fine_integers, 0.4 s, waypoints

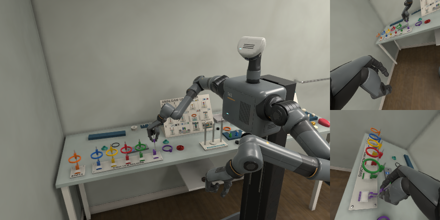R 441 -407 964, 1 15 -99, 79 -60 -8, 0, tips 17 35 124, 24 55 125, 6 45 63, -14 43 56. L 470 299 1108, 0 0 -100, -59 81 0, 13, tips 17 -26 123, 25 -67 125, 6 -44 75, -13 -41 67. Base. Camera 917 867 1754, -37 -84 -40, -91 42 -4
44080,-40675,96414,-27028,-13315,-1167,0,1708,3542,12351,2423,5532,12463,560,4490,6308,-1357,4286,5601,46966,29911,110825,9668,-29867,-46,1289,1681,-2595,12315,2531,-6677,12492,560,-4391,7463,-1313,-4052,6678,0,0,0

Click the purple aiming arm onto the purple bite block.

44413,-41477,96065,-26925,-14370,-1255,13,2334,5976,11379,2223,3231,11351,560,4498,6310,-1329,4136,5754,46945,29922,110800,9657,-29791,70,1257,1672,-2606,12314,2557,-6704,12493,560,-4362,7431,-1339,-4086,6517,1,0,-9
